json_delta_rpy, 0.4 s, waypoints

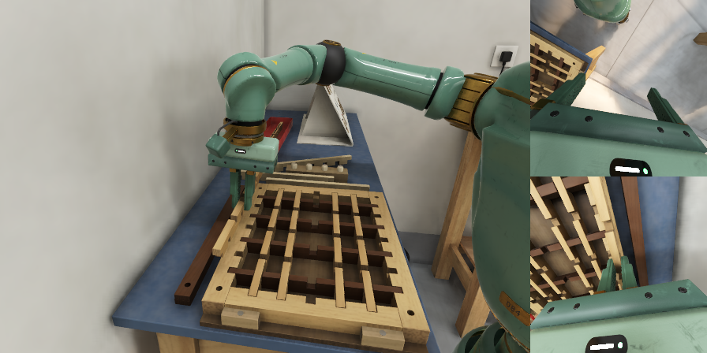R 596 -191 73, 6 -2 -100, 93 -35 6, 11. L 356 206 221, 0 0 -100, 0 100 0, 110. Base. Camera 644 323 361, -16 -89 -42, -98 17 0

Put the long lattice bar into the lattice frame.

{"right": {"position": {"x": -94.5, "y": 54.5, "z": -5.2}, "rotation": {"roll": 0.9, "pitch": 2.8, "yaw": 0.8}, "grip": 0.00}, "left": {"position": {"x": -0.1, "y": 0.0, "z": 0.1}, "rotation": {"roll": 0.0, "pitch": -0.1, "yaw": 0.0}}, "base": {"forward": 0.2, "left": 0.1, "turn_left": 0.0}}
